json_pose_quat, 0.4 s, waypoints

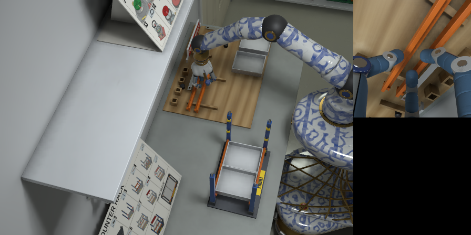R 634 -88 82, -1 0 -100, 100 1 -1, 26, tips 0 -21 147, 18 10 147, -18 10 146. Base. Camera 287 1074 1684, 21 -50 -84, -96 -28 -8
{"arm": {"position": [0.634, -0.088, 0.082], "rotation": [0.002, -0.705, -0.709, 0.006], "gripper": 0.026, "thumb": [0.000, -0.021, 0.147], "index": [0.018, 0.010, 0.147], "middle": [-0.018, 0.010, 0.146]}, "base": [0.000, 0.000, 0.000]}

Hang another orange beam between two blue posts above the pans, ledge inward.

{"arm": {"position": [0.636, -0.090, 0.046], "rotation": [-0.002, -0.706, -0.708, 0.004], "thumb": [0.000, -0.022, 0.146], "index": [0.018, 0.010, 0.146]}}
